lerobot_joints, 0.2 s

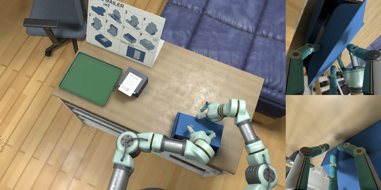R joints 79 22 -74 54 -113 92 -3, 659 -115 802, 6 42 -91, -99 -4 -9, 25, tips 0 -20 147, 18 11 147, -17 10 147. L joints 83 2 -81 95 94 -117 1, 539 -97 867, 48 -8 -88, 54 81 23, 76, tips 0 47 147, 39 -23 146, -40 -23 146. Torso joints 249. Base. Camera 267 112 2052, 33 7 -94, 19 -98 0
{"right_j1.pos": 78.6, "right_j2.pos": 22.2, "right_j3.pos": -74.1, "right_j4.pos": 54.2, "right_j5.pos": -113.1, "right_j6.pos": 92.1, "right_j7.pos": -2.6, "right_grip.pos": 17, "right_thumb_x.pos": 0.0, "right_thumb_y.pos": -20.3, "right_thumb_z.pos": 146.6, "right_index_x.pos": 17.8, "right_index_y.pos": 10.6, "right_index_z.pos": 146.8, "right_middle_x.pos": -17.5, "right_middle_y.pos": 9.5, "right_middle_z.pos": 146.7, "left_j1.pos": 82.8, "left_j2.pos": 1.6, "left_j3.pos": -80.8, "left_j4.pos": 95.5, "left_j5.pos": 93.8, "left_j6.pos": -117.2, "left_j7.pos": 1.3, "left_grip.pos": 54, "left_thumb_x.pos": 0.0, "left_thumb_y.pos": 46.6, "left_thumb_z.pos": 146.7, "left_index_x.pos": 39.3, "left_index_y.pos": -22.9, "left_index_z.pos": 146.1, "left_middle_x.pos": -40.0, "left_middle_y.pos": -23.3, "left_middle_z.pos": 146.4, "t1.pos": 248.6, "forward.pos": 0.0, "left.pos": 0.0, "turn_left.pos": 0.0}

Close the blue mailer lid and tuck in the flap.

{"right_j1.pos": 78.5, "right_j2.pos": 22.3, "right_j3.pos": -74.1, "right_j4.pos": 54.5, "right_j5.pos": -113.1, "right_j6.pos": 92.1, "right_j7.pos": -2.6, "right_grip.pos": 19, "right_thumb_x.pos": 0.0, "right_thumb_y.pos": -20.0, "right_thumb_z.pos": 145.9, "right_index_x.pos": 17.7, "right_index_y.pos": 10.4, "right_index_z.pos": 146.8, "right_middle_x.pos": -19.1, "right_middle_y.pos": 16.0, "right_middle_z.pos": 148.1, "left_j1.pos": 82.7, "left_j2.pos": 1.2, "left_j3.pos": -80.5, "left_j4.pos": 93.9, "left_j5.pos": 95.0, "left_j6.pos": -117.0, "left_j7.pos": 0.1, "left_grip.pos": 52, "left_thumb_x.pos": 0.0, "left_thumb_y.pos": 46.8, "left_thumb_z.pos": 146.7, "left_index_x.pos": 37.3, "left_index_y.pos": -20.9, "left_index_z.pos": 147.1, "left_middle_x.pos": -40.5, "left_middle_y.pos": -23.7, "left_middle_z.pos": 146.4, "t1.pos": 248.6, "forward.pos": 0.0, "left.pos": -0.2, "turn_left.pos": 0.0}
